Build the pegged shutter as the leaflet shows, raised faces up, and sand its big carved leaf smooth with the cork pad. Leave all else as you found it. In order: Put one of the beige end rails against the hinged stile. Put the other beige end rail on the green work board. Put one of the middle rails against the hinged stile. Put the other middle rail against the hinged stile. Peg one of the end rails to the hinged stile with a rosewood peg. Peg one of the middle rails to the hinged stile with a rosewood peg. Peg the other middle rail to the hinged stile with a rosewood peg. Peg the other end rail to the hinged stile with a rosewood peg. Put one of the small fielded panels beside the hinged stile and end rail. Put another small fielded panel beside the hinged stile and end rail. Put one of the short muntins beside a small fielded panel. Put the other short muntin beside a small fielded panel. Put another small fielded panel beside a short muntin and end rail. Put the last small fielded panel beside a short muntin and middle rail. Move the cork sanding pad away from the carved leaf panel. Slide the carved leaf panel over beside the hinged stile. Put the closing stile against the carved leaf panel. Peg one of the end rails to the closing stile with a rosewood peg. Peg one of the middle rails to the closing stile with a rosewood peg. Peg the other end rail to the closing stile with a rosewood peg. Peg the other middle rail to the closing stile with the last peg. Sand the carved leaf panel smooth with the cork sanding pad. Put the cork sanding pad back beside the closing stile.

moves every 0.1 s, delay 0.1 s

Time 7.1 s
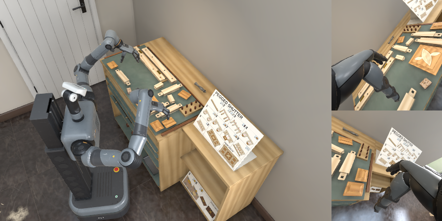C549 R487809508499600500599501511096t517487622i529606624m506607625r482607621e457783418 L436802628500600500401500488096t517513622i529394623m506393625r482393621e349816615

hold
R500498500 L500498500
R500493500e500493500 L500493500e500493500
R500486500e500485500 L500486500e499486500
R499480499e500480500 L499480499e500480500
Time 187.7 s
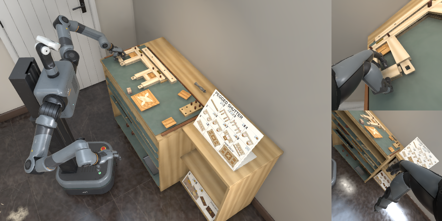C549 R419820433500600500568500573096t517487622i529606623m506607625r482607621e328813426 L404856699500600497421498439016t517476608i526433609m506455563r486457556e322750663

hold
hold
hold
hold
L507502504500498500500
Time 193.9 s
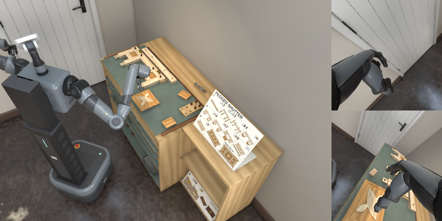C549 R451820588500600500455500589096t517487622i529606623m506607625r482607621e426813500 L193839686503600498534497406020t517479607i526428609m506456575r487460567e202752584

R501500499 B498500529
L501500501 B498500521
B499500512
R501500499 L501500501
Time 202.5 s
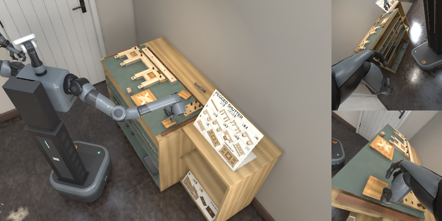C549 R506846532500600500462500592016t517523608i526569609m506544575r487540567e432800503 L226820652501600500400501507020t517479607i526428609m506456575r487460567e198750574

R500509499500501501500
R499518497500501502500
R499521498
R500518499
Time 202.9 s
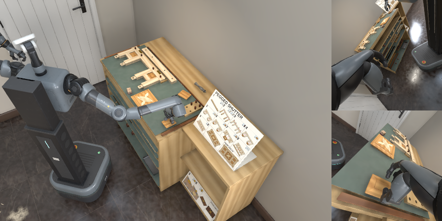C549 R505851531498600500462499593016t517523608i526569609m506544575r487540567e432801504 L226820652501600500400501507020t517479607i526428609m506456575r487460567e198750574

R500514500500501500500
R500510500
R499505500
R500502500
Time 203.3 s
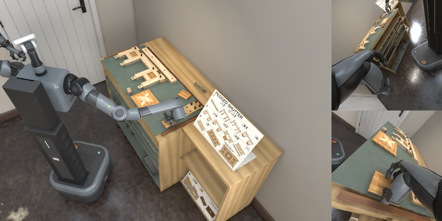C549 R506857531498600500463499593016t517523607i526569609m506544575r487540567e432803506 L226820652501600500400501507020t517479607i526428609m506456575r487460567e198750574

hold
hold
R500501500t500502501i500497500
Rt500505501i500495500
hold
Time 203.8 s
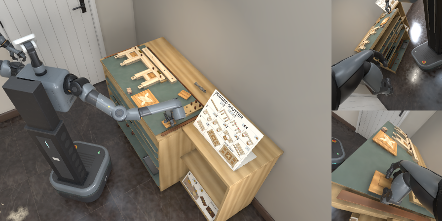C549 R505857531499600500463500593015t517524607i526568609m506544575r487540567e432803506 L226820652501600500400501507020t517479607i526428609m506456575r487460567e198750574

Rt500504500i500495500
Ri500499500
Rt500503500
Rt500504500i500501500
Rt500499500i500498500
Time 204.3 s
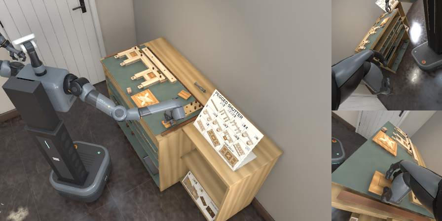C549 R505856531499600500463500593010t517527608i526565609m506544575r487540567e432803506 L226820652501600500400501507020t517479607i526428609m506456575r487460567e198750574

Rt501501499i500495498m500500498r500500498
Rt501502499m500500497r500500497
Rm500500497
Rm500500497r500500497
R500500500m500500497r500500497
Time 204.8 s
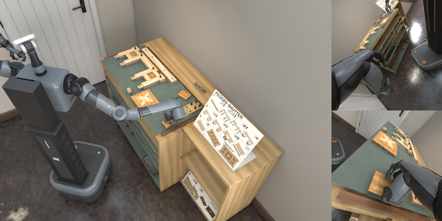C549 R505857532499600500463499593011t517527607i526564609m506544572r487540564e432803506 L226820652501600500400501507020t517479607i526428609m506456575r487460567e198750574

R500494500
R500484501
R497470505500502500500t500505498i499495498m500500498r500501498
R491462511500505500500e490495481
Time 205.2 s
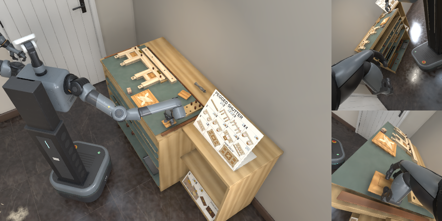C549 R506854532498600500463499593010t517527608i526564609m506544569r487540561e432803505 L226820652500600500400500507020t517479607i526428609m506456575r487460567e198750574

R482474522500511500500t500506498i499494498m500500497r500501498
R476489532500516500500
R473497537501518500500t501506498i499493497m500500497r500501498
R473500538501518500500
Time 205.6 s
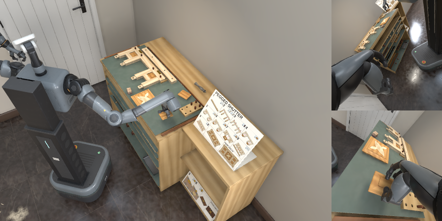C549 R499843540499600499477500597010t517527608i525564609m506544566r487542559e425805496 L226820652501600500400501507020t517479607i526428609m506456575r487460567e198750574

R473501538501518500500
R472500538501518500500m500501499r500501499
R472499538501519500500
R473500538501518501500
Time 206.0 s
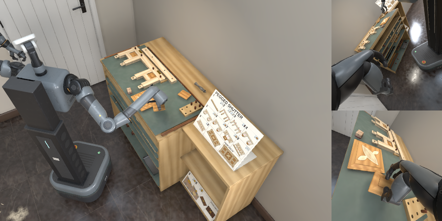C549 R487843557499600500505500600010t517527608i525564609m506544564r486543557e414813490 L226820652500600500400500507020t517479607i526428609m506456575r487460567e198750574

R473500538501518501500
R473500538501518500500
R472500538501518500500
R472500538501518500500
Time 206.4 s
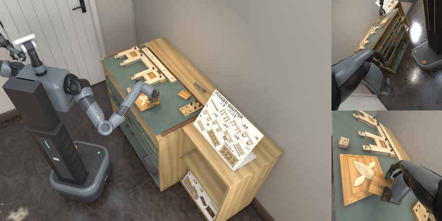C549 R475843573499600500532500595011t517527608i525564609m506545564r486543557e409817489 L226820652500600500400500507020t517479607i526428609m506456575r487460567e198750574

R473499538500519500500
R473500538500519500500
R473500538501518500500
R473500537501518500500
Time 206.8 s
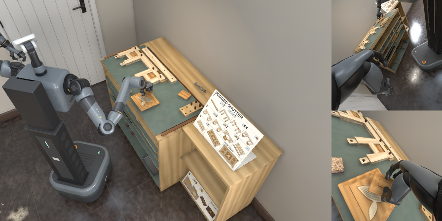C549 R463843589499600500557500582011t517527608i525564609m506545564r486543557e410821493 L226820652500600500400501507020t517479607i526428609m506456575r487460567e198750574

R473499537500518500500
R473499538500518500500
R473500538500518500500
R473500538500518500500
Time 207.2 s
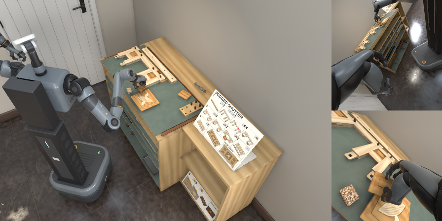C549 R451843605500600500576500564011t517527608i525564609m506545564r486543557e416826506 L226820652500600500400500507020t517479607i526428609m506456575r487460567e198750574

R474500537500518500500
R475502535500517500500
R482511525500512501500
R490519513500506501500
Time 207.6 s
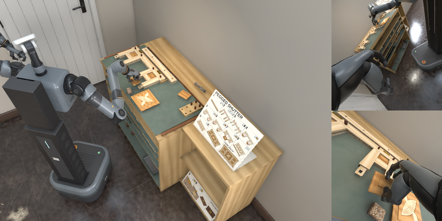C549 R440843621501600500591500542011t517527608i525564609m506545564r486543557e422830527 L226820652500600500400500507020t517479607i526428609m506456575r487460567e198750574

R497515504
R500506500501500500500
hold
R500500500500500500500
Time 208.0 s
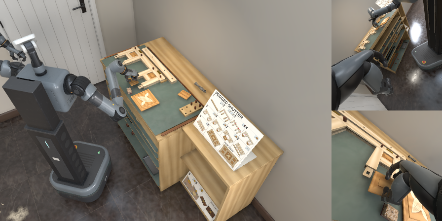C549 R437849625500600500593500537011t517527608i525564609m506545564r486543557e421832530 L226820652501600500400501507020t517479607i526428609m506456575r487460567e198750574

hold
hold
hold
R507507503500501502500
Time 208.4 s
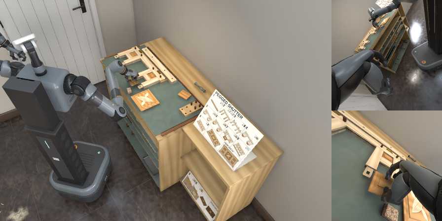C549 R437849625500600500593500537011t517527608i525564609m506545564r486543557e421832530 L226820652501600500400501507020t517479607i526428609m506456575r487460567e198750574

R512514507500502503500
R510515506
R504513502
R500509499
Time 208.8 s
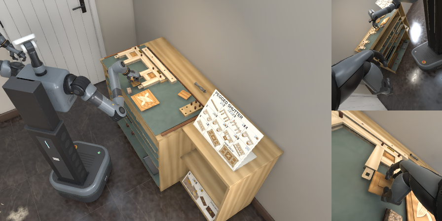C549 R440853627497600500594503535011t517527608i525564609m506545564r486543557e421832531 L226820652501600500400501507020t517479607i526428609m506456575r487460567e198750574

R500506499
R504503502
R509501506
R514500509
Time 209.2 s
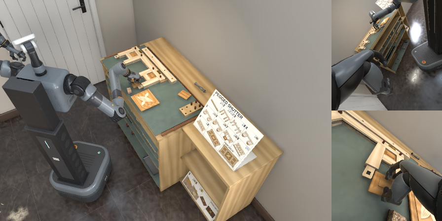C549 R441856627497600500594502535011t517527608i525564609m506545564r486543557e420833531 L226820652501600500400501507020t517479607i526428609m506456575r487460567e198750574

R518500510
R520500511e508494510
R520500511e508493510
R518500510
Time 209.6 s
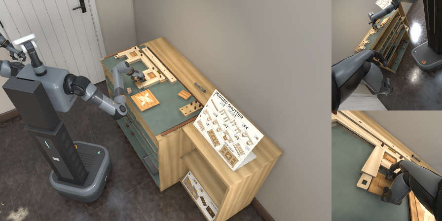C549 R448856631497600500594503535011t517527608i525564609m506545564r486543557e422831535 L226820652501600500400501507020t517479607i526428609m506456575r487460567e198750574

R513500508
R507500504
hold
R501501500
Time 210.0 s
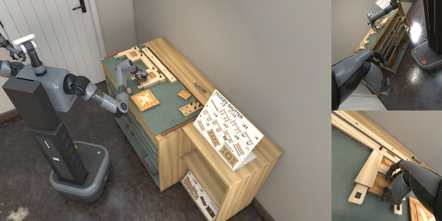C549 R454856634497600500594502535011t517527608i525563609m506545564r486543557e424830538 L226820652501600500400501507020t517479607i526428609m506456575r487460567e198750574

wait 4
Rt501504499i500497499
R501500500t499500500i500501500
R501499500t500499500
R500496500t500498500i500502500
R500485500t500497500i500503500
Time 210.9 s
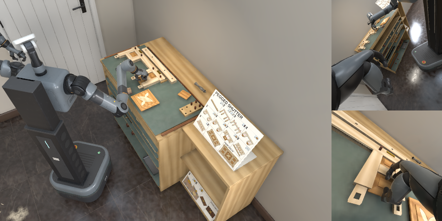C549 R454856634498600500594502535012t517526608i525564609m506545564r486543557e424830538 L226820652501600500400501507020t517479607i526428609m506456575r487460567e198750574

R499472500t500498500i500504500m500499504r500498503
R499462500m500499507r500498506
R500460500t501501499m500499507r500498507
R500465500m500500506r500499505
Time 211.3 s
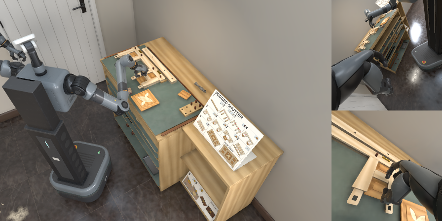C549 R454843635498600500594502535015t517524608i526568609m506543569r487541561e426828540 L226820652501600500400501507020t517479607i526428609m506456575r487460567e198750574

R500472500m500500504r500499504
R500485499
R500495499m500500502
hold
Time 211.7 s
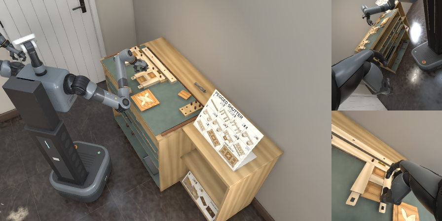C549 R454834634497600500594502535015t517525607i526568609m506543574r487540566e428825544 L226820652501600500400501507020t517479607i526428609m506456575r487460567e198750574

hold
R500500501e502497500
R500501502500499501500e503496500
R500502506500497503500e504495501
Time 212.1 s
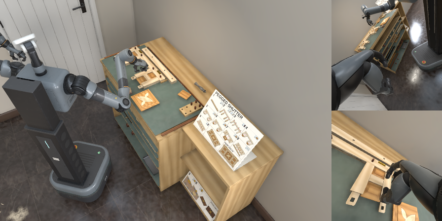C549 R454834635497600500594503535014t517525607i526568609m506543575r487540566e428825544 L226820652501600500400501507020t517479607i526428609m506456575r487460567e198750574

R500504512501494506500e505493502
R501506517502490508500e508490502
R506509517502488510500e510487499
R517514513501487512500e513481496
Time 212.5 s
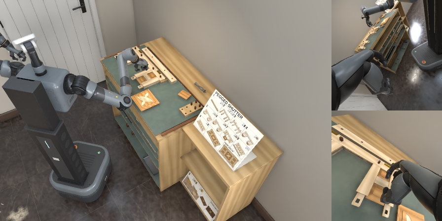C549 R454836640488599500588511546014t517525607i526568609m506543575r487540566e431822545 L226820652501600500400501507020t517479607i526428609m506456575r487460567e198750574

R537519503501487512500e516474489
R558521487501488509500e517470482
R575517473502491505500e516468479
R584508462504494501500e514465478
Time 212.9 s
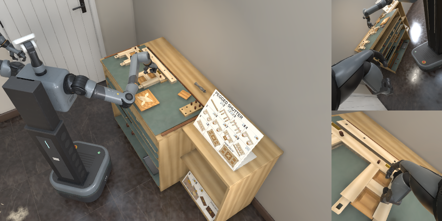C549 R476845637472596497575524562014t517525607i526568609m506543575r487540566e439808540 L226820652501600500400501507020t517479607i526428609m506456575r487460567e198750574

R588499452505497496500e511466479
R588491443505499491500e508467479
R582485439503500487500e505471481
R573480439500501485500e504473485
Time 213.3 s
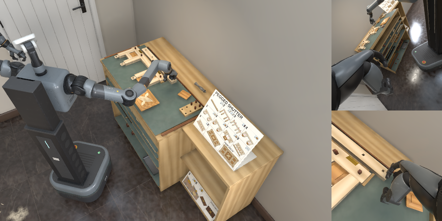C549 R509843618479598502574515565014t517525607i526568609m506543575r487540566e442797533 L226820652501600500400501507020t517479607i526428609m506456575r487460567e198750574

R561479445498501486500e503475490
R545481456498501488500e502480492
R529485470498501491500e500489494
R514492485e499494497
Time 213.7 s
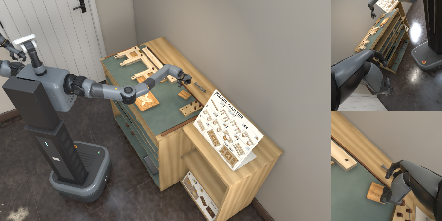C549 R533835597497600501577502564014t517525607i526568609m506543575r487540566e444787529 L226820652501600500400501507020t517479607i526428609m506456575r487460567e198750574

hold
hold
hold
hold
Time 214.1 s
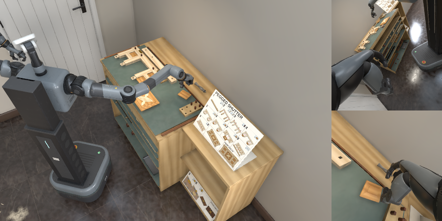C549 R535833595500600500577500564014t517525607i526568609m506543575r487540566e444785528 L226820652501600500400501507020t517479607i526428609m506456575r487460567e198750574

R500514499t500499500i500501500
R500528500
R501533501
R501528501
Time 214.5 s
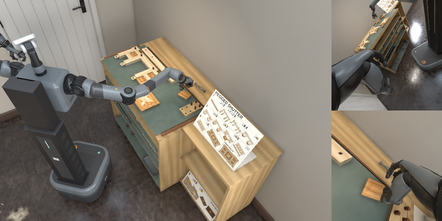C549 R535841595499600500577501564015t517524607i526569609m506543575r487540566e444788529 L226820652501600500400501507020t517479607i526428609m506456575r487460567e198750574

R500516500
R499505500
hold
hold
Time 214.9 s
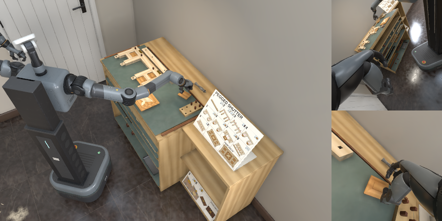C549 R535847595500600500577501564016t517524607i526569609m506543575r487540566e443792530 L226820652501600500400501507020t517479607i526428609m506456575r487460567e198750574

hold
hold
hold
hold
R500508500
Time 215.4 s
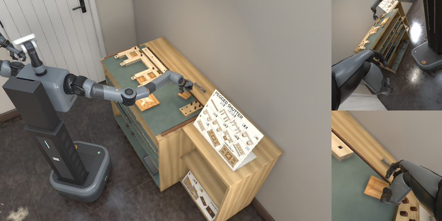C549 R535847595500600500577501564016t517524607i526569609m506543575r487540566e443792530 L226820652501600500400501507020t517479607i526428609m506456575r487460567e198750574

R501516500
R501520500
R501518500
R500515500
